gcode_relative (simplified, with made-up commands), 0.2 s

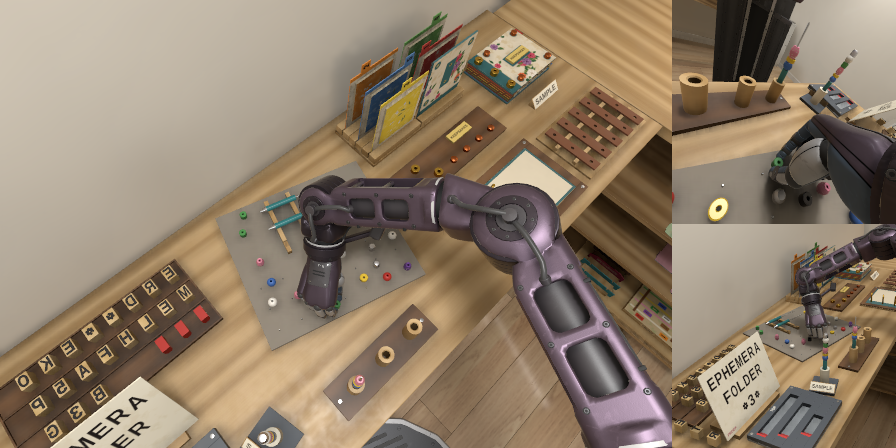R 442 -19 19, -13 -16 -98, -78 63 0, 4, tips 13 26 105, 13 49 106, 6 37 62, -8 34 56, -18 32 50. Camera 269 70 737, 39 -18 -90, -37 -93 3

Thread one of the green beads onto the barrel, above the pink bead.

G91 G1 X-0.2 Y0.1 Z3.5 A0.0 B0.0 C0.0 S0.3
M100 (thumb) 0.1 2.5 -1.8
M100 (index) 0.3 -5.3 -1.0
M100 (middle) 0.0 0.0 -2.1
M100 (ring) 0.0 0.0 -2.1
M100 (little) 0.4 0.5 -2.1
